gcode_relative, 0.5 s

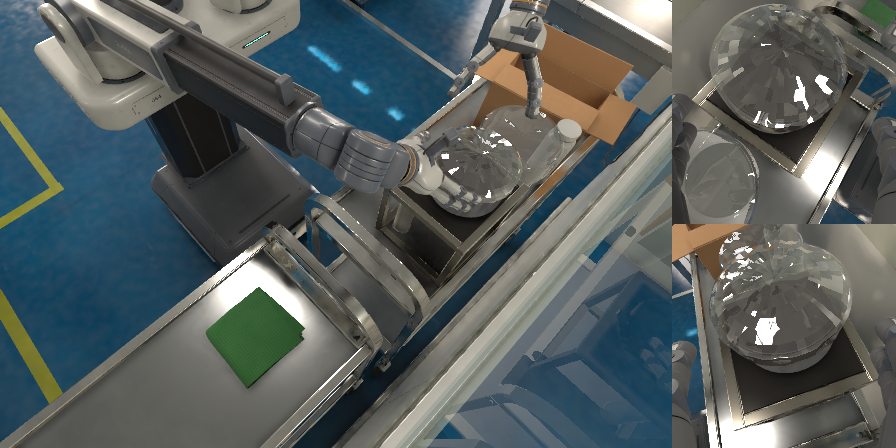R 750 87 1057, 16 75 -64, 96 -28 -9, 126, tips 0 -75 146, 12 74 147, -12 74 147. L 715 256 1077, 30 -58 -76, -84 -53 7, 126, tips 0 75 145, 12 -74 147, -12 -74 147. Camera 914 -352 1667, -32 33 -89, 69 73 2

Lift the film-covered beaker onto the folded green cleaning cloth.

T1 G91 G1 X1.4 Y12.2 Z0.2 A-0.7 B-0.6 C0.6 S126.1
T2 G91 G1 X2.1 Y1.3 Z-0.2 A0.7 B1.0 C0.1 S126.1
